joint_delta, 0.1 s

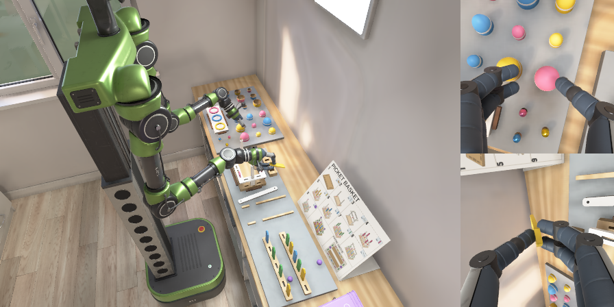R joints -28 -13 105 103 29 79, 548 -83 1002, 71 1 -71, -71 3 -71, 1, tips 0 -9 145, 12 9 146, -12 9 146. L joints 27 0 92 40 -81 57, 530 366 905, 45 18 -87, 16 -98 -13, 43, tips 0 31 145, 12 -30 146, -12 -29 146. Torso joints 769. Base. Camera 178 -983 2070, 13 69 -71, 96 -26 -7

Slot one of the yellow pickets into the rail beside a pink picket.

R407591482697688344499t500509496i500492497m500492497 L500500499500500500501t500500500i500500500m500500500 B500500500
